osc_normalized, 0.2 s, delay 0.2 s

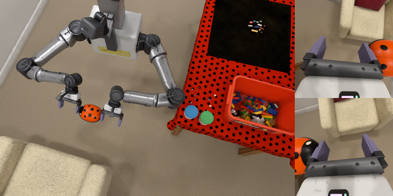R 525 -154 948, 76 -9 -64, -12 -99 0, 91. L 552 98 948, 76 -7 -64, -9 -100 0, 91. Base. Camera 785 312 2187, -32 -3 -95, -19 98 4

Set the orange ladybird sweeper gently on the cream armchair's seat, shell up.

[0.000, 0.000, 0.000, 0.000, 0.000, 0.000, -1.00, 0.000, 0.000, 0.000, 0.000, 0.000, 0.000, -1.00, 0.033, -0.007, 0.000]
